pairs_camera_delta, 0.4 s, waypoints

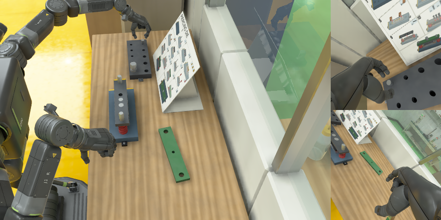R -194 131 1014, -2 68 74, 85 -38 37, 49, tips 15 3 124, 15 90 125, 6 43 74, -10 40 66, -22 39 60. L -131 -396 1800, -2 68 73, -98 15 -16, 39, tips 15 -20 124, 24 -74 126, 6 -74 125, -10 -40 66, -21 -39 60. Base. Camera 1163, 1 -67 -74

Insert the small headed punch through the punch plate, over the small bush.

R: position x=-1 y=+0 z=-1 rotation rx=+0.1 ry=-0.1 rz=+0.1 thumb thumb_x=+0 thumb_y=+0 thumb_z=+0 index index_x=+0 index_y=+1 index_z=+0 middle middle_x=+0 middle_y=+0 middle_z=+0 ring ring_x=+0 ring_y=+0 ring_z=-1 little little_x=+1 little_y=+0 little_z=+0 | L: position x=+7 y=-1 z=+22 rotation rx=+0.7 ry=-1.3 rz=-1.9 grip=+1 thumb thumb_x=+0 thumb_y=+0 thumb_z=+1 index index_x=+0 index_y=+0 index_z=-1 ring ring_x=+0 ring_y=+0 ring_z=+0 little little_x=+0 little_y=+0 little_z=+0 | base forward=+0 left=+0 turn_left=+0.0
